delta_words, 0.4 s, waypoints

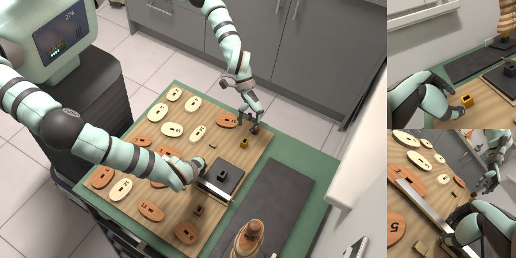R 1 946 486, 2 100 -1, 59 -1 81, 18, tips 13 24 104, 18 55 105, 4 53 105. L 165 901 645, -25 89 -38, -83 0 55, 17, tips 13 -19 104, 13 -60 105, 5 -36 62. Base. Camera 983, 0 82 57, 100 1 0

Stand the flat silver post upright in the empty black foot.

R right 0 close 18t502516495i499488497m500494498 L open 1t500500500i500500500m500500500 B500500500
